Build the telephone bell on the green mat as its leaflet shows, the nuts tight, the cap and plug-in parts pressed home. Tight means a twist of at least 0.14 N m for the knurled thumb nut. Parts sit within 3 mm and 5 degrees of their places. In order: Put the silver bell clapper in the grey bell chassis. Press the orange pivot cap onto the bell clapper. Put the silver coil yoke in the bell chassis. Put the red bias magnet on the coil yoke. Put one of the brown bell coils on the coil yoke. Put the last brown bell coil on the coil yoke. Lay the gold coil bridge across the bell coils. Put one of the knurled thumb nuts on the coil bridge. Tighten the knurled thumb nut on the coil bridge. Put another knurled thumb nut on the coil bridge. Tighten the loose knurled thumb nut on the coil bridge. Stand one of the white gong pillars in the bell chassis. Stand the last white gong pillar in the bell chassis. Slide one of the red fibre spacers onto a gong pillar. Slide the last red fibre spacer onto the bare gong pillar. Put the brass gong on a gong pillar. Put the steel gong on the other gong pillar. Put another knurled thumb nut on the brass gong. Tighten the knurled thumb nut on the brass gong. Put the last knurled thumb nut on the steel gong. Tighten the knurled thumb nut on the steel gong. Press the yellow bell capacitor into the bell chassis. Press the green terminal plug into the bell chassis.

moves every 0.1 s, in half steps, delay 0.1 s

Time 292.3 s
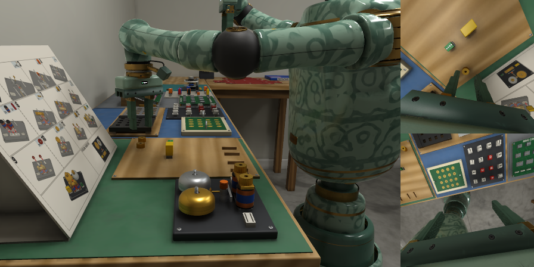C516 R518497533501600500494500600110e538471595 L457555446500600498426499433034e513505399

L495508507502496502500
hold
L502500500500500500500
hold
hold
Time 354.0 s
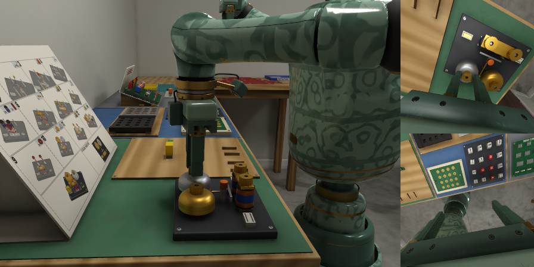C516 R518497533501600500494500600110e538471595 L494556378500600500523500403029e557498343

L500500500500442500500
L502500500500406500500
L502500500500392500500
L500498500500390500500
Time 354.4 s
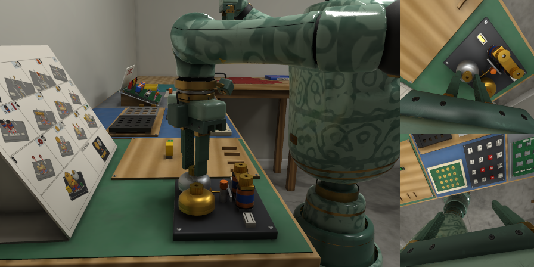C516 R518497533501600500494500600110e538471595 L494557378500600499566500425029e557499343

L500498500500390500500
L502498500500390500500
L502500500500390500500
L502500500500388500500
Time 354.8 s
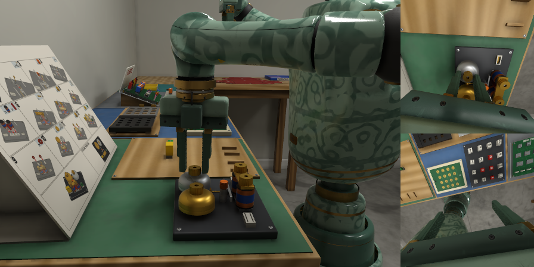C516 R518497533501600500494500600110e538471595 L494556378500600499600500498029e557501343

L500500500500390502500
L500500500500392502500
L500498500500390500500
L500498502500390500500
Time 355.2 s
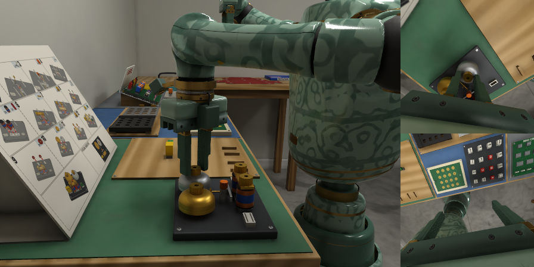C516 R518496533501600500494500600110e538471595 L494556378500600499561500579029e557504343

L502500502500390500500
L502500500500390502500
L502500500500390502500
L500500500500390500500
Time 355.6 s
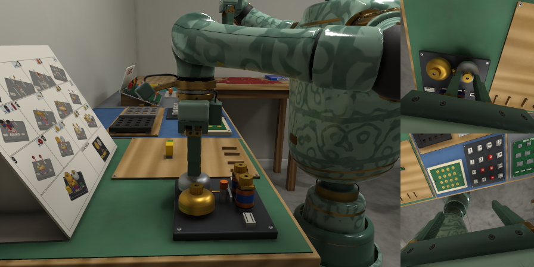C516 R518497533501600500494500600110e538471595 L494556378500600499493501600029e557506344

L500500500500390500500e496504503
L500498500500390500500
L502498500500390500500
L502500502500390500500
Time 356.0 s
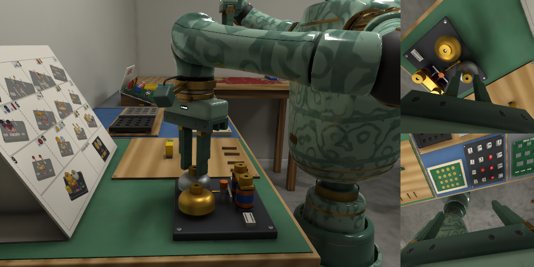C516 R518497533501600500494500600110e538471595 L494556378500600499422501562029e557508344

L500500500500390500500
L500500500500392500500
L502498500500390500500
L502498500500390500500
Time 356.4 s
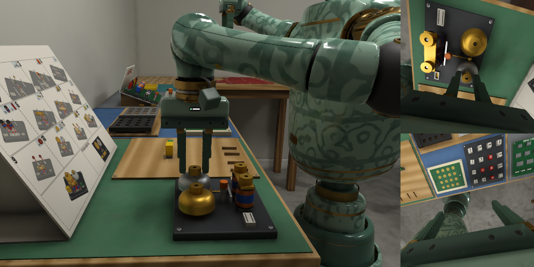C516 R518497533501600500494500600110e538471595 L494557378500600499401500485029e557511344

L500500500500390502500
L500500500500390500500
L502500500500390500500
L502500500500408500500
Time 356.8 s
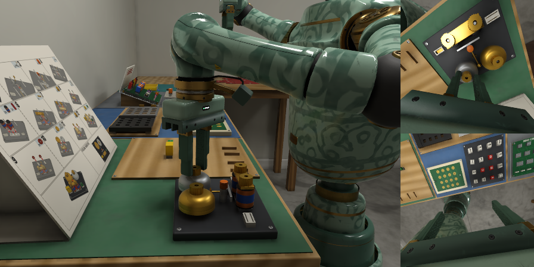C516 R518497533501600500494500600110e538471595 L494557378500600499454499411029e557516346

L500500502500450500500
hold
L500498500
L502498498500502500487
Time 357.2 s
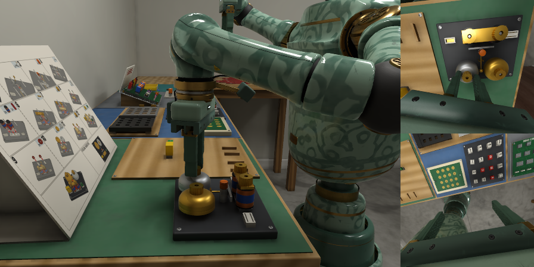C516 R518497533501600500494500600110e538471595 L494557378500600499474499403029e556517346

hold
hold
hold
L500498498500516502500
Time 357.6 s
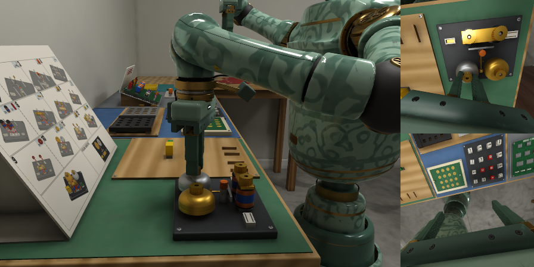C516 R518497533501600500494500600110e538471595 L494557378501600500474500404021e557517346

L500498498500558502500
L500498498500596500500
L500498498498610500500
L500498498498612500500
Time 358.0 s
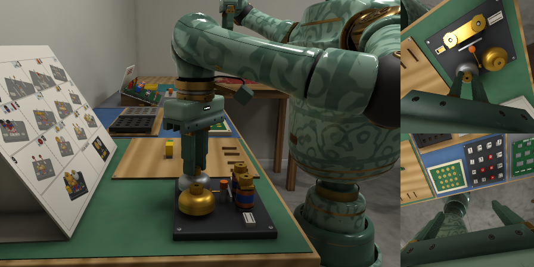C516 R518496533501600500494500600110e538471595 L494557378500600500431500427021e557515345

L500498498498612500500
L500498498498612500500
L500498498500612500500
L500498498500612502500
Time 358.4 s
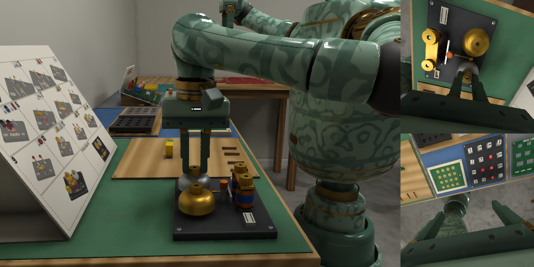C516 R518497533501600500494500600110e538471595 L494557378501600500401501512021e557510344

L500498498500612502500
L500498498498612500500
L500498498498612500500
L500498498500612502500
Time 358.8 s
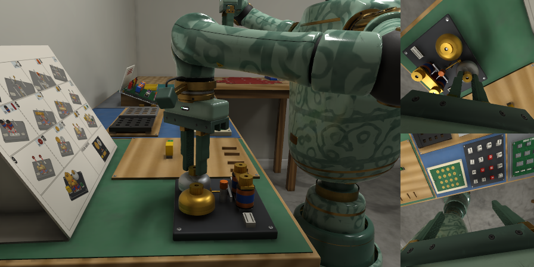C516 R518497533501600500494500600110e538471595 L494557378501600499441501581021e557507344

L500500498500612502500
L500500498498612500500
L500498498498612500500
L500500498500612500500
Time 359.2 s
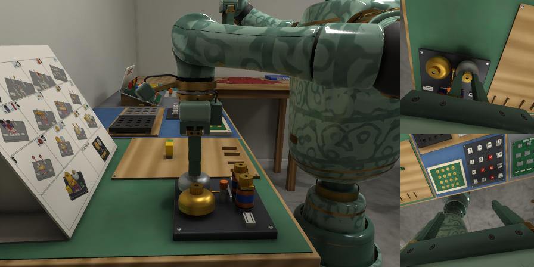C516 R518497533501600500494500600110e538471595 L494557378500600499520501598021e557504343

L500500498500612500500
L500500498500612500500
L500500498500612500500
L500500498500612500500
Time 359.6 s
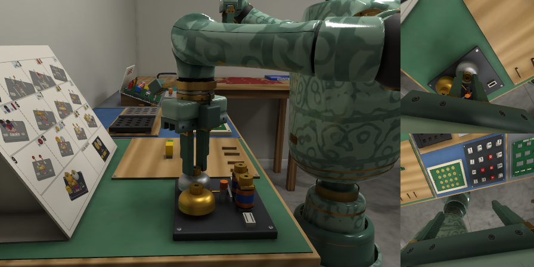C516 R518497533501600500494500600110e538471595 L494557378500600499580500560021e557503343

L500500498500612500500
L500500498500612500500
L500500498500612500500
L500500498500612500500
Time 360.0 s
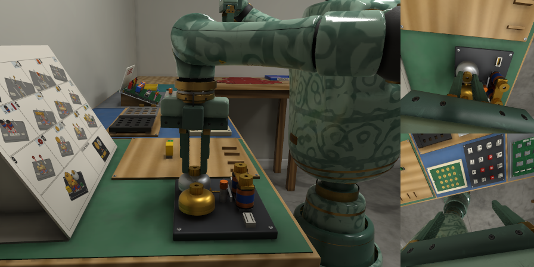C516 R518497533501600500494500600110e538471595 L494557378500600500598500482021e557501343

L500500498498612500500
L500500498498612500500
L500500498500612500500
L500500498500594500500
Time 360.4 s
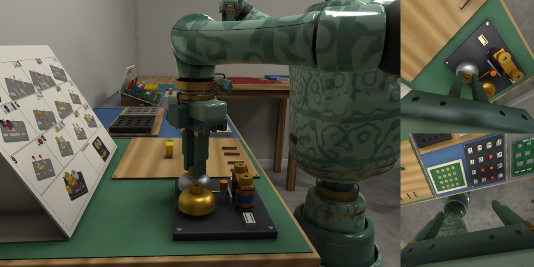C516 R518497533501600500494500600110e538471595 L494557378500600500544500410021e557498343

L498500498500552500500
hold
hold
L500500500500500500500
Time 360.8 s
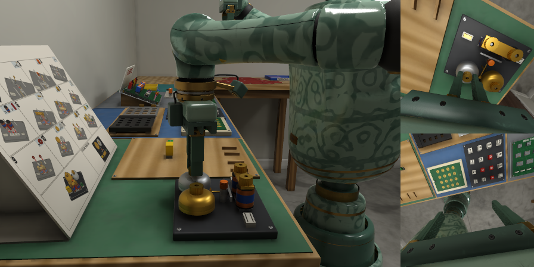C516 R518496533501600500494500600110e538471595 L494557378501600500523500403021e557498343

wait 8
L500500500500500500510
L500500500500500500508
hold
hold
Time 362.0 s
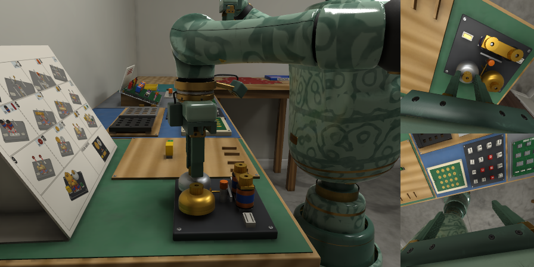C516 R518497533501600500494500600110e538471595 L494557378501600500523500403029e557498343

L502498500500480502500
L500498500500440502500
L500498498500408500500
L500500500500396500500
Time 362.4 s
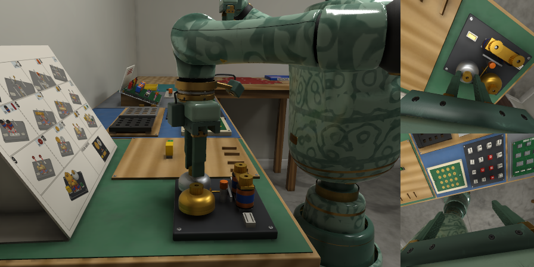C516 R518496533501600500494500600110e538471595 L494557378500600500542500409029e557498343

L500500500500396500500
L502498500500396500500
L502498500500394500500
L502500500500396500500
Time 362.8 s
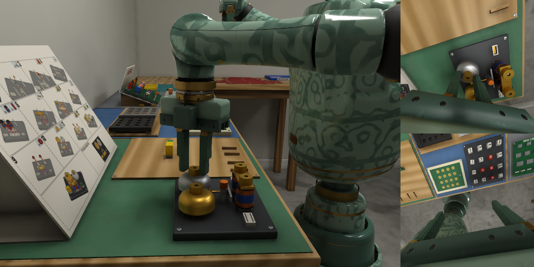C516 R518497533501600500494500600110e538471595 L494557378500600499594500465029e557500343

L500500500500396500500
L500498500500396500500
L500498502500394502500
L502500500500396502500
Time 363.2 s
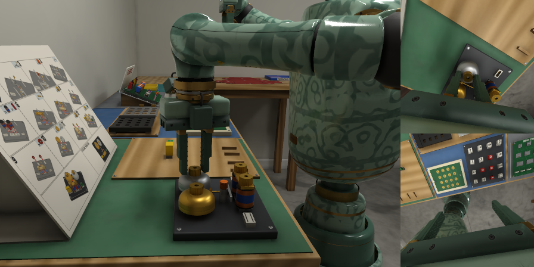C516 R518497533501600500494500600110e538471595 L494557378500600499591500542029e557503343

L502500500500394500500
L500500500500396500500
L500498500500396500500
L502498500500394500500
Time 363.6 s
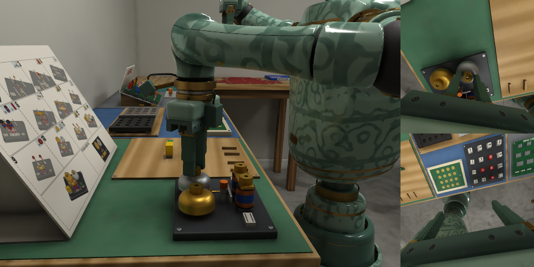C516 R518496533501600500494500600110e538471595 L494557378500600499534501594029e557505344

L502500500500394500500
L500500502500396500500
L500498502500396500500
L500498500500396500500
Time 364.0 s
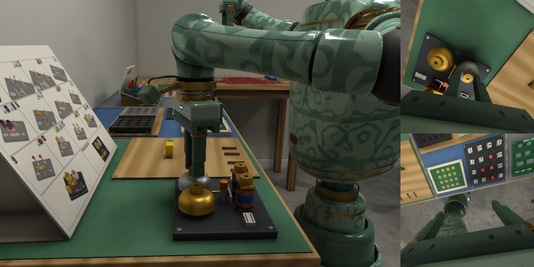C516 R518496533501600500494500600110e538471595 L494557378500600499457501590029e557507344

L502500500500396500500
L502500500500394500500
L502500500500394500500
L500500500500396500500
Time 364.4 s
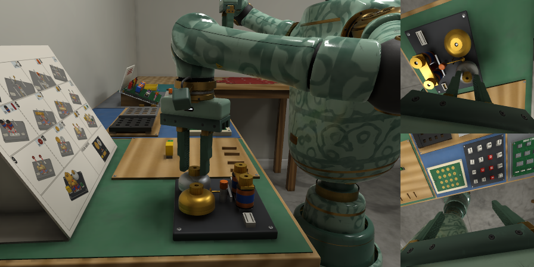C516 R518497533501600500494500600110e538471595 L494557378500600500403500524029e557511344

L500498500500416500500
L500498500500456500500
hold
hold
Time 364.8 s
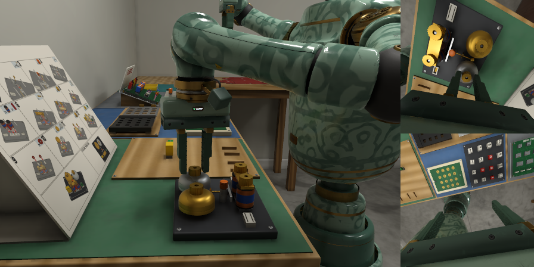C516 R518497533501600500494500600110e538471595 L494556378500600500403500475029e557513345

L502500502500502500471
hold
hold
hold
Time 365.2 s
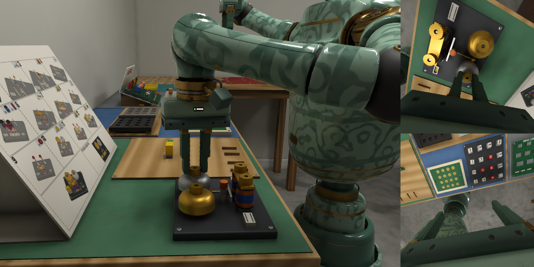C516 R518497533501600500494500600110e538471595 L494557378500600500403500476021e557513345

L500498498500518500500
L500498498500558500500
L500500500500590500500
L500500500500602500500
